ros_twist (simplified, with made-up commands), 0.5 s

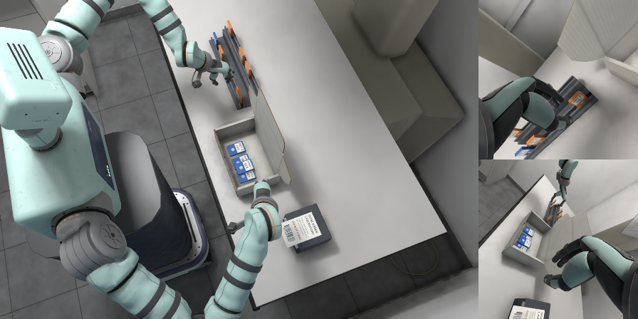R 427 -209 253, 15 0 -99, 35 94 6, 26, tips 13 20 104, 18 59 106, 4 59 105. L 463 253 142, 0 1 -100, -100 0 0, 27, tips 13 -20 104, 17 -59 105, 3 -59 105. Base. Camera 279 -446 1217, 12 35 -93, 94 -34 -1

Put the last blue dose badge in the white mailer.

right_twist: {linear: {x: 0.000, y: 0.001, z: 0.000}, angular: {x: 0.00, y: 0.00, z: 0.00}}
right_gripper: {position: 0.026}
right_thumb: {thumb_x: 0.000, thumb_y: 0.000, thumb_z: 0.000}
right_index: {index_x: 0.000, index_y: 0.000, index_z: 0.000}
right_middle: {middle_x: 0.000, middle_y: 0.000, middle_z: 0.000}
left_twist: {linear: {x: 0.044, y: 0.230, z: -0.012}, angular: {x: 0.00, y: 0.00, z: 0.00}}
left_gripper: {position: 0.027}
left_thumb: {thumb_x: 0.000, thumb_y: 0.000, thumb_z: 0.000}
left_index: {index_x: 0.000, index_y: 0.000, index_z: 0.000}
left_middle: {middle_x: 0.000, middle_y: 0.000, middle_z: 0.000}
cmd_vel: {linear: {x: 0.000, y: 0.000}, angular: {z: 0.000}}
